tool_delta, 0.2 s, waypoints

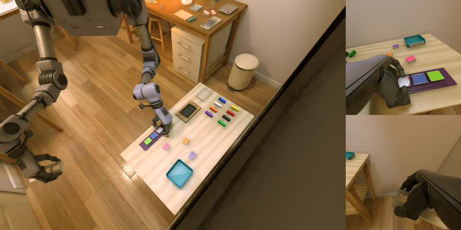R -536 679 163, 38 91 14, 33 0 -94, 44, tips 15 17 124, 23 76 125, 5 76 125, -12 43 56, -28 40 51. L -111 769 367, -28 90 -33, -83 -6 56, 12, tips 15 -27 108, 22 -62 109, 5 -44 72, -11 -40 64, -27 -38 58. Base. Camera 776, -5 85 52, 100 6 0

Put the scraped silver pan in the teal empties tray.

R500500500500500500485t503530492i499485497m500486496r500500500l500500500 L500500500500500500488t501490497i499509496m500500497r500500497l500500498
